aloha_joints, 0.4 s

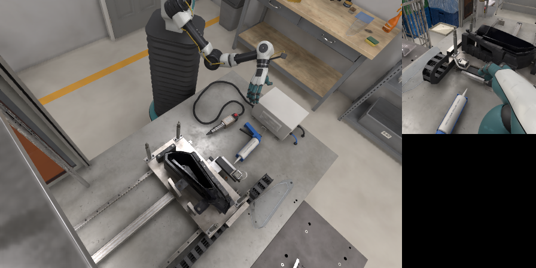R joints 45 14 79 -35 -104 104, 563 -472 349, 49 -23 -84, -44 -90 -1, 96, tips 15 -36 106, 21 130 107, 4 130 108, -13 131 105, -31 125 83. Torso joints 439. Base. Camera 283 -1286 1182, 0 51 -86, 98 19 11
[0.787, 0.250, 1.372, -0.618, -1.808, 1.818, 1.00, 0.015, -0.036, 0.106, 0.021, 0.130, 0.107, 0.004, 0.130, 0.108, -0.013, 0.131, 0.105, -0.031, 0.125, 0.083, 0.439, 0.000, 0.000, 0.000]

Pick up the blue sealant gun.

[0.790, 0.245, 1.366, -0.625, -1.806, 1.818, 1.00, 0.015, -0.037, 0.107, 0.021, 0.130, 0.107, 0.004, 0.131, 0.108, -0.013, 0.131, 0.104, -0.031, 0.125, 0.083, 0.439, 0.002, 0.001, -0.008]
